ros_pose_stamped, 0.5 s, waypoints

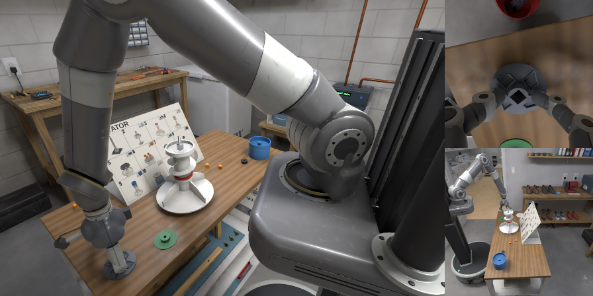R 525 152 33, 1 -1 -100, 84 -55 1, 36, tips 0 -31 176, 30 125 157, 0 28 178, -30 122 160. Base. Camera 104 422 605, 31 -81 -49, -94 -35 -1
pose: {position: {x: 0.5247, y: 0.1519, z: 0.0333}, orientation: {x: 0.880, y: 0.476, z: 0.001, w: 0.007}}
gripper: {position: 0.0358}
thumb: {thumb_x: 0.0000, thumb_y: -0.0311, thumb_z: 0.1755}
index: {index_x: 0.0303, index_y: 0.1249, index_z: 0.1568}
middle: {middle_x: 0.0000, middle_y: 0.0279, middle_z: 0.1776}
ring: {ring_x: -0.0303, ring_y: 0.1216, ring_z: 0.1598}
base: {forward: 0.0000, left: 0.0000, turn_left: 0.000}

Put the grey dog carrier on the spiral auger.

pose: {position: {x: 0.5244, y: 0.1517, z: 0.0303}, orientation: {x: 0.880, y: 0.475, z: 0.002, w: 0.007}}
gripper: {position: 0.0112}
thumb: {thumb_x: 0.0000, thumb_y: -0.0247, thumb_z: 0.1756}
index: {index_x: 0.0303, index_y: 0.1243, index_z: 0.1567}
middle: {middle_x: 0.0000, middle_y: 0.0201, middle_z: 0.1776}
ring: {ring_x: -0.0303, ring_y: 0.1253, ring_z: 0.1563}
base: {forward: 0.0000, left: 0.0000, turn_left: -0.001}
